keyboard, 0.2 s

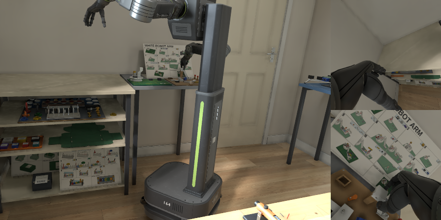R 163 309 2227, 0 100 1, -34 -1 94, 18, tips 12 18 105, 13 61 105, 5 36 62, -9 33 56, -18 32 50. L -343 9 1434, 0 100 0, 87 0 -50, 81, tips 13 10 103, 18 -89 104, 3 -90 105, -11 -90 102, -24 -88 86. Base. Camera 1205, 2 29 96, 100 -6 0

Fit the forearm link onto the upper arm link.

R> x7 thumb 0 3 0 index 0 -3 0
